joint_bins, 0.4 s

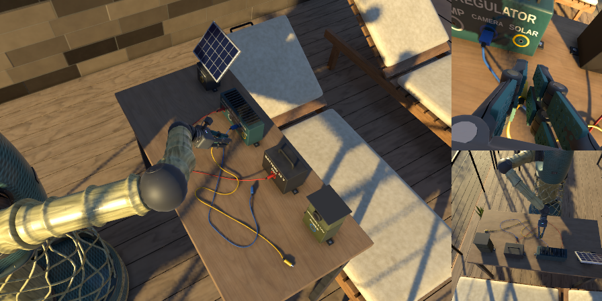R joints 114 27 45 107 41 55 111, 878 -103 88, 77 -7 -64, -8 -100 1, 11. Torso joints 646. Base. Camera 411 -889 1277, 31 50 -81, 86 -51 1

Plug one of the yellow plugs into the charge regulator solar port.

117 127 129 124 95 130 141 0 128 128 128 128
